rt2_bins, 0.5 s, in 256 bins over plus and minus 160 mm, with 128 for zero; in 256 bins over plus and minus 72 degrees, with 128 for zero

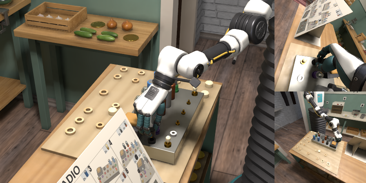R 674 -82 107, 0 0 -100, 98 17 0, 16, tips 15 31 124, 23 63 125, 6 61 125, -10 43 56, -22 42 51. Base. Camera 1287 719 882, -48 -69 -53, -82 57 0

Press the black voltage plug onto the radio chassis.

0 127 127 121 128 128 128 255 129 137 124 127 124 127 127 124 126 128 128 128 128 128 128 128 128 128
